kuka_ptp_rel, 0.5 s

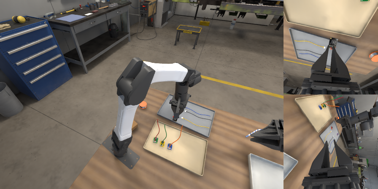R joints 0 28 84 83 25 -5, 371 -146 168, -12 90 -41, 15 43 89, 19. L joints 20 14 96 64 86 30, 350 159 88, 7 -10 -99, -17 98 -11, 12. Camera -95 50 649, 57 43 -70, 61 -80 0

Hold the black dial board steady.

R: PTP_REL {A1 2.07, A2 0.53, A3 -0.08, A4 0.35, A5 0.30, A6 -2.06}
R: GRIP(19.1)
L: PTP_REL {A1 10.06, A2 0.96, A3 -3.89, A4 -1.46, A5 -4.02, A6 -40.31}
L: GRIP(8.8)
